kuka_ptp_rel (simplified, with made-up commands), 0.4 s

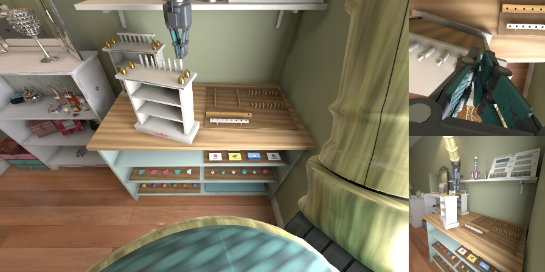R joints 154 15 15 90 -21 -69 58, 767 -231 379, 0 0 -100, -67 -74 0, 5. Torso joints 516. Base. Camera 123 -34 615, 63 -29 -73, -42 -91 0

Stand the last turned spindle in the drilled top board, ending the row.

PTP_REL {A1 -0.49, A2 -0.02, A3 -0.32, A4 0.79, A5 -0.12, A6 1.33, A7 0.03}
GRIP(0.0)
